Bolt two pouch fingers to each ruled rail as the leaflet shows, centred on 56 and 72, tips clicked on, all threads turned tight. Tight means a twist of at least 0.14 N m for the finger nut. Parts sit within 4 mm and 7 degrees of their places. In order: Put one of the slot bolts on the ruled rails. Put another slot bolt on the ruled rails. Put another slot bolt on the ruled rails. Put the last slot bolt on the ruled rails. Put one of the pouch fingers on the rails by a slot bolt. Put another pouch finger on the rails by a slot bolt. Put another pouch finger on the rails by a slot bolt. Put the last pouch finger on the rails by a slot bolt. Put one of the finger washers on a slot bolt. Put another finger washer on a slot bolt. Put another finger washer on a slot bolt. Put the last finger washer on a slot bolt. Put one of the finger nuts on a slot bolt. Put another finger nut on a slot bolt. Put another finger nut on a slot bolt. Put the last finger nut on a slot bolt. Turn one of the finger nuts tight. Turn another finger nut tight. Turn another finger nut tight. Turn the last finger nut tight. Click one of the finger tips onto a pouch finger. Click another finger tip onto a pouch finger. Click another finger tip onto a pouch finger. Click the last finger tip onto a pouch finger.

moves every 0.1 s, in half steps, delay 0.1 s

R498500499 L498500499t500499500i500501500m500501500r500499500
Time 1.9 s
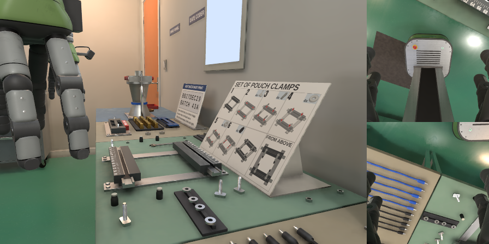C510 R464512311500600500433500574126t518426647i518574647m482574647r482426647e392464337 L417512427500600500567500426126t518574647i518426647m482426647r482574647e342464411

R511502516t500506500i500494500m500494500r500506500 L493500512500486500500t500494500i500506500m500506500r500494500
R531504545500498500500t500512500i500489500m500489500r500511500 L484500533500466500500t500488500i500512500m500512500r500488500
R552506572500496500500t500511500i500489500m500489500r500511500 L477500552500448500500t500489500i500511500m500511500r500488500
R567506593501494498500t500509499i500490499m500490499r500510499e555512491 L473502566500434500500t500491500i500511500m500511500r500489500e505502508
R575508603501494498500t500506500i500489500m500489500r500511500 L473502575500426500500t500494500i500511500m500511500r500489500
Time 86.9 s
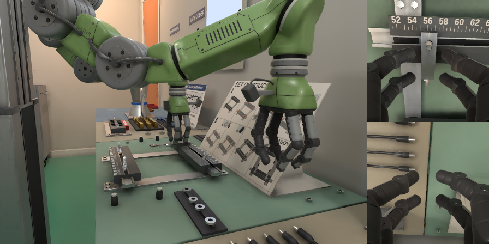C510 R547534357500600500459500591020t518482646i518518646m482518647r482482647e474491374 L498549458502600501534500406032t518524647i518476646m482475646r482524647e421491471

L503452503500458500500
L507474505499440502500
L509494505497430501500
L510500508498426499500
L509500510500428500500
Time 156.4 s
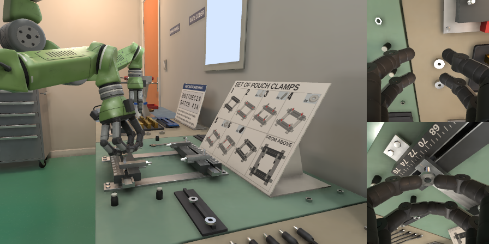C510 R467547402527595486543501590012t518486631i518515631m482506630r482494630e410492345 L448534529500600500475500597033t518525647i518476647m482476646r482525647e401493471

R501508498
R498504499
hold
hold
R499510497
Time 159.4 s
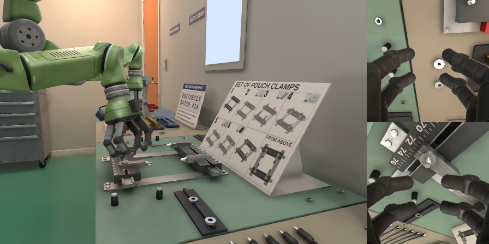C510 R473546399526595485548501587030t518477630i518523631m482522631r482477631e409492346 L447534529500600500475500597033t518525647i518476647m482476646r482525647e401493471

R600498438502534501500
R601500436500536500500
R599502431500536500500
R591506422499536497500
R580512412499536497500
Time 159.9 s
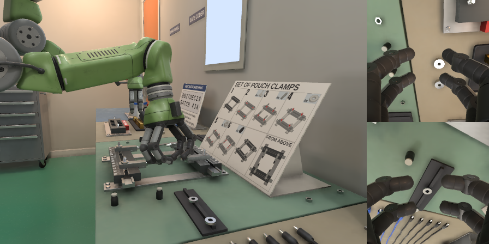C510 R496546384519596480571501571030t518477630i518523631m482522631r482477631e418493357 L448534529500600500475501597033t518525647i518476647m482476646r482525647e401493471

R564518402499536497500
R552522395499536497500
R541524396497534497500
R533524401497530497500
R524518421497522497500
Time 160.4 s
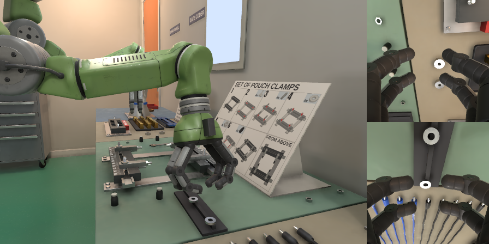C510 R513552357512596473591501542030t518477630i518523631m482522631r482477631e429494359 L448534529500600500475500597033t518525647i518476647m482476646r482525647e401493471

R515512446497516497500
R507506473
hold
hold
R498500499
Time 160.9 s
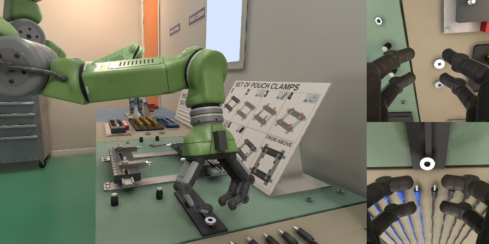C510 R516554347510595471594500533030t518477630i518523631m482522631r482477631e433494358 L448534529500600500475500597033t518525647i518476647m482476646r482525647e401493471

hold
hold
hold
R497514501
R497530503
R497534503
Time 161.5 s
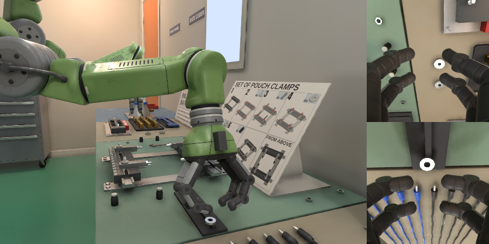C510 R516555347510595471594500533030t518477630i518523631m482522631r482477631e433495358 L448534529500600500475500597033t518525647i518476647m482476646r482525647e401493471

R497528501
R498516499
hold
hold
Rt500503500i500497500m500497500r500503500
Rt500505500i500495500m500495500r500505500
